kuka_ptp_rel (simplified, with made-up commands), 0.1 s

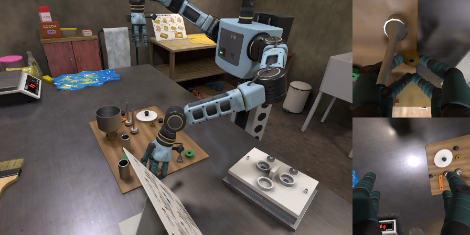R joints 124 30 -108 75 -62 98 132, 526 -169 334, 0 0 -100, 0 100 0, 112, tips 19 -66 131, 19 66 131, -19 66 131, -19 -66 131. L joints 80 55 -100 71 -103 49 122, 625 410 31, 42 7 -91, -17 99 0, 23, tips 19 20 131, 19 -19 131, -19 -4 131, -19 7 131. Torso joints 680. Base. Camera 727 911 578, -30 -79 -53, -94 34 4

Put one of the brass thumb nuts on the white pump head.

L: PTP_REL {A1 0.30, A2 0.25, A3 0.11, A4 0.36, A5 0.00, A6 0.38, A7 0.00}
L: GRIP(8.0)
L: SET_index({index_x 0.0, index_y 1.5, index_z -0.8})
L: SET_middle({middle_x 0.0, middle_y 1.3, middle_z -0.4})
L: SET_ring({ring_x 0.0, ring_y -1.2, ring_z -0.9})
